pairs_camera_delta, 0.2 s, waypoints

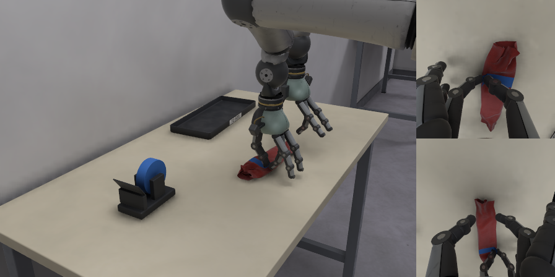R 233 -33 1195, 2 92 40, 81 22 -55, 36, tips 0 -28 145, 23 102 129, 0 26 146, -23 101 131. L 153 58 1080, 2 92 39, -79 -22 56, 0, tips 0 5 146, 23 -78 145, 0 -10 149, -23 -78 145. Base. Camera 510, -2 -92 -39

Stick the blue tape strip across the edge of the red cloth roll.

R: position x=+0 y=+0 z=+0 grip=+1 thumb thumb_x=+0 thumb_y=+0 thumb_z=+0 index index_x=+0 index_y=+0 index_z=+0 middle middle_x=+0 middle_y=+0 middle_z=+0 ring ring_x=+0 ring_y=+2 ring_z=-2 | L: position x=+3 y=+3 z=+0 rotation rx=-0.2 ry=+0.1 rz=-0.2 grip=+6 thumb thumb_x=+0 thumb_y=+14 thumb_z=-1 index index_x=+0 index_y=-14 index_z=-8 middle middle_x=+0 middle_y=-6 middle_z=-3 ring ring_x=+0 ring_y=-16 ring_z=-9 | base forward=+0 left=+0 turn_left=+0.0
